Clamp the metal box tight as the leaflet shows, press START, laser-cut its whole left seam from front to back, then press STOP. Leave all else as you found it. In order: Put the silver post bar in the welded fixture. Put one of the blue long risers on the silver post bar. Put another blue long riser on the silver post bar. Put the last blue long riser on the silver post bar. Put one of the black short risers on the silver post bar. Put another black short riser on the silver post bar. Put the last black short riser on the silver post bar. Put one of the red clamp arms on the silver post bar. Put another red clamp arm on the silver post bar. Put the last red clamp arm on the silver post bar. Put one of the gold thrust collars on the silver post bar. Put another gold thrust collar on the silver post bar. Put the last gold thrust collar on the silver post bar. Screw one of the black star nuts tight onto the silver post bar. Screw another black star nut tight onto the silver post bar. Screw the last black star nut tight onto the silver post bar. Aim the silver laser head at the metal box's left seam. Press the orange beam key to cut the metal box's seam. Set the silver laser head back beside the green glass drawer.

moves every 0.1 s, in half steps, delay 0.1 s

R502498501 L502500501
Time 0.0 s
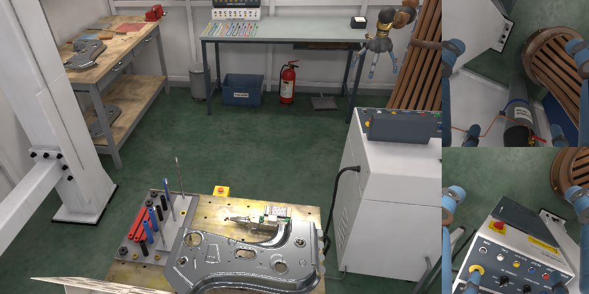C538 R704702662500600500588500452195t500390679i609500679m500609679r391500679e771656738 L839696646500600500412500548195t500610679i610500679m500390679r390500679e905657721

hold
L502498501
hold
Re507500491
Rt500501500i499500500m500499500r501500500 Lt500498500i498500500m500502500r502500500
R509500505494500498500t500505500i495500500m500495500r505500500 L500502503500512500500t500493500i493500500m500507500r507500500
R516500512488502496500 L496504505500526500500t500488500i488500500m500512500r512500500
R524500519481504492500t500504500i496500500m500496500r504500500 L490506510500546500500t500489500i488500500m500512500r512500500
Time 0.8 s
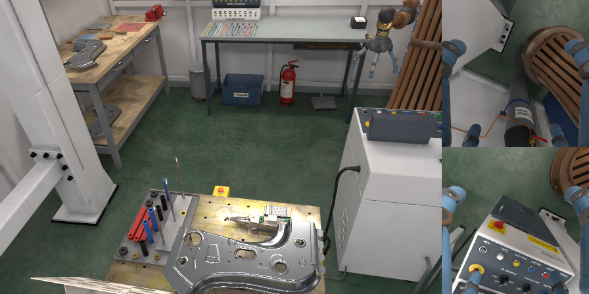C538 R705702663501600497588497452193t500393679i606500679m500606679r394500679e774657740 L839696646500600500416500553191t500605679i605500679m500395679r395500679e905657721

R529500521475506490500t500503500i496500500m500496500r504500500 L486510512500562500500t500492500i489500500m500511500r511500500
R537502524467506487500t500503500i496500500m500496500r504500500 L484512513500572500500t500495500i489500500m500511500r511500500
R543504529461506485500t500503500i496500500m500496500r504500500 L483514515500580500500t500495500i489500500m500511500r511500500
R548504533457508484500t500503500i496500500m500496500r504500500 L482514514499582502500t500494500i489500500m500511500r511500500
R550504534455508482500t500503500i496500500m500496500r504500500 L482514514500582503500t500493500i489500500m500511500r511500500
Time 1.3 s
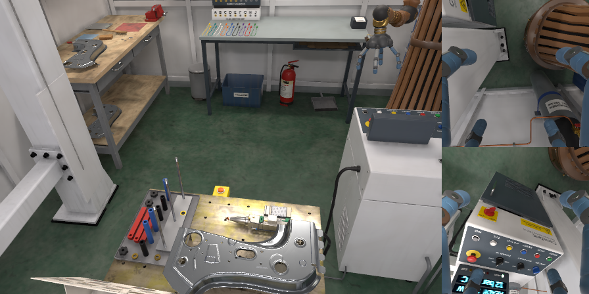C538 R715702668511594469584474452181t500399679i600500679m500600679r400500679e785659759 L834700649501600500466500594160t500592679i587500679m500413679r413500679e908657718

R550504534454508481500t500503500i496500500m500496500r504500500 L483514515500582500500t500492500i489500500m500511500r511500500
R549504531454508481500t500503500i496500500m500496500r504500500 L480514515500582500500t500491500i488500500m500512500r512500500
R545504530457508484500t500503500i497500500m500496500r504500500 L482514514500580500500t500491500i488500500m500512500r512500500
R540506527463508486500t500503500i496500500m500496500r504500500 L483514512500578500500t500491500i488500500m500512500r512500500
R534506522472506488500t500503500m500496500r504500500 L483512512502568501500t500491500i488500500m500512500r512500500
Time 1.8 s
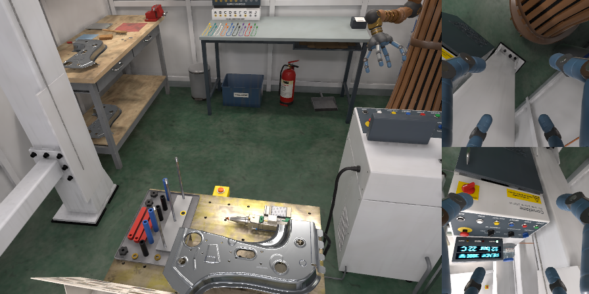C538 R728703675521572434574444463170t500404679i594500679m500594679r406500679e802656778 L828704653500600500543500590131t500580679i570500679m500430679r430500679e909657714

R525502517476504491500t500503500i496500500m500496500r504500500 L487508510502556501500t500491500i488500500m500512500r512500500
R518502512482504494500t500503500i496500500m500496500r504500500 L492506507500538500500t500490500i488500500m500512500r512500500
R514502508488502496500t500504500m500496500r504500500 L496502505500522500500t500488500i488500500m500512500r512500500
R509500505492500497500i496500500m500496500r504500500 L500500503500510500500t500488500i488500500m500512500r512500500
Rt500504500i496500500m500496500r504500500 Lt500488500i487500500m500513500r513500500
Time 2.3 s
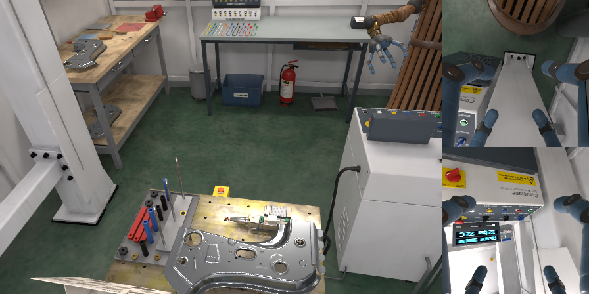C538 R733703678523558422569433471159t500409679i589500679m500588679r412500679e808655782 L825706655500600500575499566098t500564679i553500679m500447679r447500679e909657712

R503498502500500500500t500503500i496500500m500496500r504500500 L502500501499500502500t500487500i487500500m500513500r513500500
Rt500504500i496500500m500496500r504500500 Lt500487500i487500500m500513500r513500500
Rt500504500i496500500m500496500r504500500 Lt500487500i494500500m500506500r506500500
Rt500504500i496500500m500496500r504500500 Lt500487500i495500500m500505500r505500500
Rt500503500i496500500m500496500r504500500 L502498501t500496499i497500499m500503499r503500499
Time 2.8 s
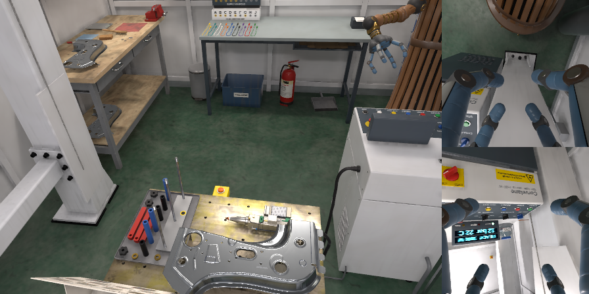C538 R733703678523557421568433471148t500415679i583500679m500583679r417500679e808655783 L825706655500600500575500566062t500544679i537500679m500463679r463500679e909657713

Rt500503500i496500500m500496500r504500500 Lt500494497i486500495m500514495r513500495
R503498502t500503500i496500500m500496500r504500500 L503496502t500496500i499500500m500501500r501500500
Rt500504500i496500500m500496500r504500500 Lt500495499i495500498m500505498r505500498
Rt500504500i496500500m500495500r505500500 Lt500491497i490500496m500510496r510500496
Rt500504500i495500500m500495500r505500500 Lt500499500i504500501m500496501r497500501
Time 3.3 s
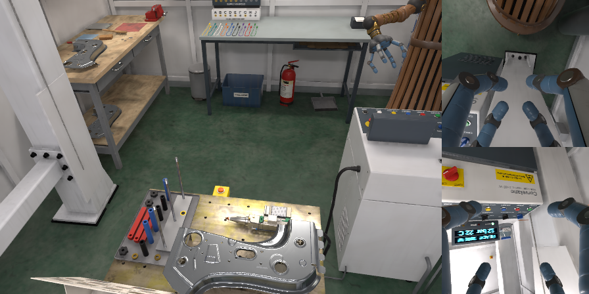C538 R733703678523557421568433471138t500420679i578500679m500577679r423500679e808655783 L826705655500600500575500566047t500536678i531500677m500469677r469500677e909657713

Rt500503500m500495500r505500500 Lt500499500i500500501m500500501r500500501
Rt500503500i495500500m500495500r505500500e495498506 Lt500503503i510500504m500490504r491500504
Rt500504500i495500500m500495500r505500500e492498514 Lm500495502
Ri495500500m500495500r505500500e491498518
Rt500505500i495500500m500495500r505500500
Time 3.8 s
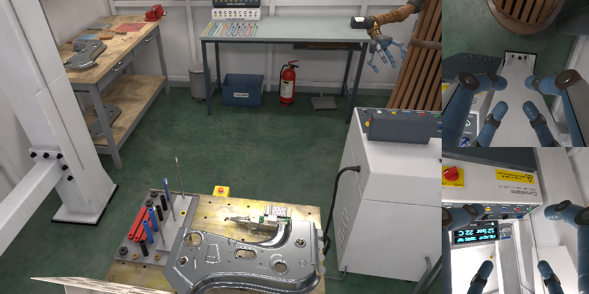C538 R733703678523558422568433471125t500425679i571500679m500570679r430500679e807654785 L826705655500600500575500566049t500535679i534500679m500467679r467500679e909657713

Rt500505500i495500500m500495500r505500500
Ri495500500m500495500r505500500 Lr499500500
Rt500505500i495500500m500495500r505500500
Rt500505500i495500500m500495500r505500500
Rt500505500i495500500m500495500r505500500
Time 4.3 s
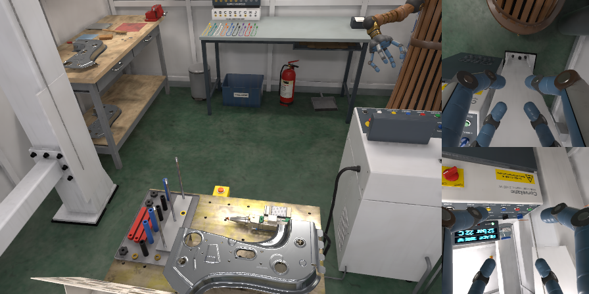C538 R733703678523557421568433471112t500432679i565500679m500563679r437500679e807654786 L826705655500600500575500566049t500535679i535500679m500466679r466500679e909657713

Rt500505500i495500500m500495500r505500500
Rt500505500i495500500m500495500r505500500 B500499500
Rt500505500i494500500m500494500r506500500 B501496501
Rt500505500i494500500m500494500r506500500 B502492502
Rt500506500i494500500m500494500r506500500 B504488503
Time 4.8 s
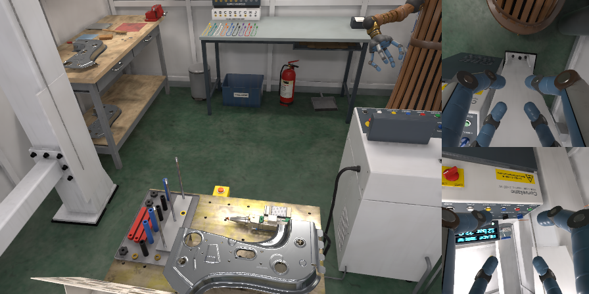C538 R733703678523557421568433471097t500439679i557500679m500556679r444500679e805654786 L825705655500600500575500566049t500535679i535500679m500466679r465500679e908657713

Rt500506500i494500500m500494500r506500500 B505483504
Rt500506500i494500500m500494500r506500500 B507478505
Rt500506500i494500500m500494500r506500500 B508474507
Rt500506500i494500500m500494500r506500500 B509470508
Rt500506500i494500500m500494500r506500500 B510466508
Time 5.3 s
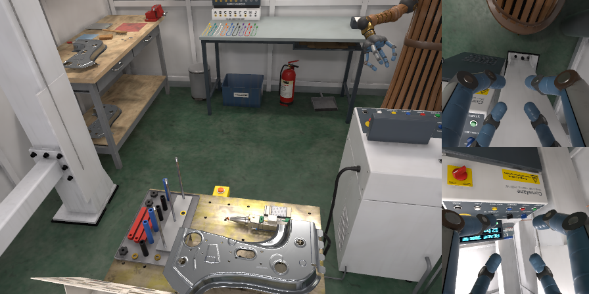C538 R722703678525557422569433472079t500449679i549500679m500547679r453500679e791654787 L815705657500600500574500568049t500535679i535500679m500466679r465500679e896657717

Rt500506500i494500500m500494500r506500500 B511462509
Rt500506500i494500500m500494500r506500500 B512459510
Rt500506500i494500500m500494500r506500500 B513455511
Rt500506500i494500500m500494500r506500500 B514452512
Rt500506500i494500500m500494500r506500500 B516449513
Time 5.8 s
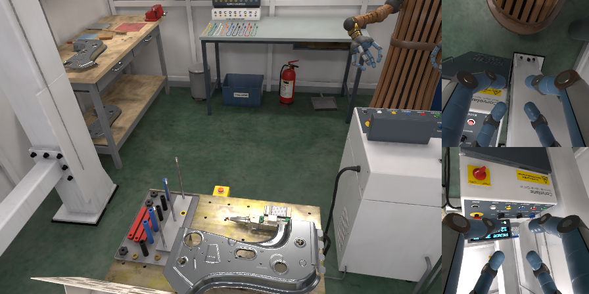C538 R702703678528558423570433475061t500458679i540500679m500539679r461500679e766654790 L796705660500600500571500570049t500535679i535500679m500466679r465500679e873657724

Rt500506500i494500500m500494500r506500500 B517446514
Rt500506500i494500500m500494500r506500500 B517444514
Rt500506500i494500500m500494500r506500500 B517442514
Rt500506500i494500500m500494500r506500500 B518439515
Rt500506500i494500500m500494500r506500500 B519437516
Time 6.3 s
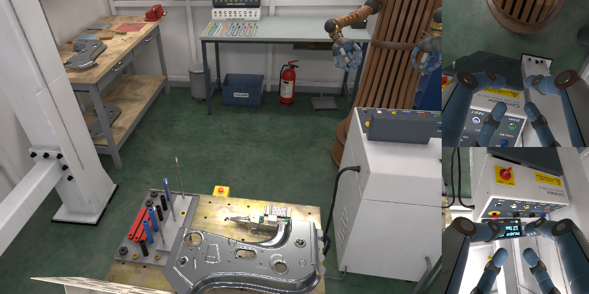C538 R674703676532557425571433479043t500467679i532500679m500530679r470500679e731654791 L769705664500600500567500574049t500535679i535500679m500466679r465500679e842657731

Rt500506500i494500500m500494500r506500500 B520437516
Rt500506499i494500499m500494499r506500499 B520436516
Rt500506499i494500499m500493499r506500499 B520434516
Rt500505500i494500500m500494500r506500500 B520434516
Rt500504500i495500500m500495500r505500500 B520434517
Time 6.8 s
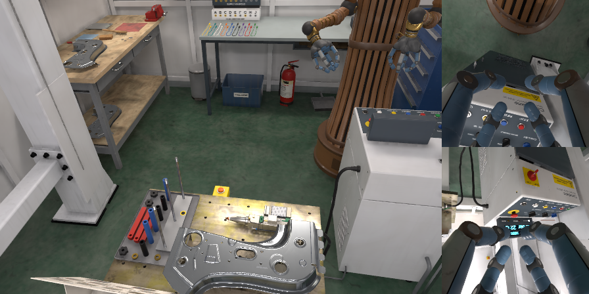C538 R642703672536557427572433483025t500476678i523500679m500522679r478500679e692654791 L737705666500600500562500578049t500535679i535500679m500466679r465500679e806657738

Rt500504500i495500500m500495500r505500500 B520434517
Rt500505500i494500499m500494499r506500499 B520434516
Ri494500500m500494500r506500500 B520435516
Rt500504500i495500500m500495500r505500500 B519436516
Rt500505500i495500500m500495500r505500500 B519438515
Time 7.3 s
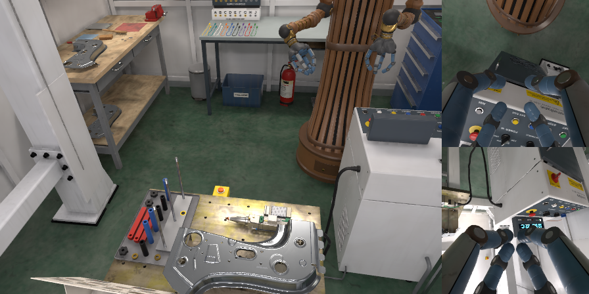C538 R610703666541557429573433488012t500483679i516500679m500514679r486500679e652654788 L705705666500600500557500582049t500535679i535500679m500466679r465500679e769657742

Rt500505500i494500500m500494500r506500500 B519440515
Rt500505500i494500499m500494499r506500499 B518441515
Rt500505500i493500499m500494499r506500499 B517443514
Rt500506499 L503500502 B516446513
Rt500507499 B515449513
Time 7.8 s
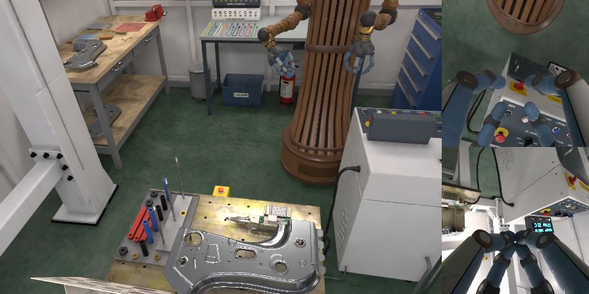C538 R581703659545557432574433492004t500488680i512500681m500511681r489500681e617654783 L676705664500600500553500585049t500535679i535500679m500466679r465500679e737657744

Rt500506497i491500495m500490495r510500495 B514451512
Rt500506497i490500495r511500495 B514455511
Rt500506496r510500495 B513458511
Rm500490495r510500495 B512462510
Ri490500495 B510465509
